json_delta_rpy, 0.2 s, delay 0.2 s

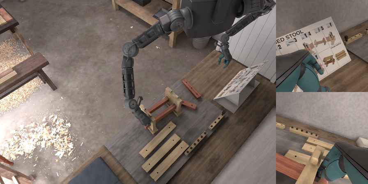R 381 -522 941, -10 25 -96, 93 37 -1, 0, tips 12 45 123, 17 52 125, 6 45 63, -10 43 56. L 57 200 961, 11 -26 -96, -93 -37 -1, 22, tips 16 -21 124, 15 -72 125, 7 -43 74, -10 -40 66. Base. Camera 1040 -678 2323, -56 9 -83, 24 97 -6

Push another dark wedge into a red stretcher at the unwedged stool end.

{"right": {"thumb": {"thumb_x": 0.3, "thumb_y": 0.1, "thumb_z": 0.9}}}
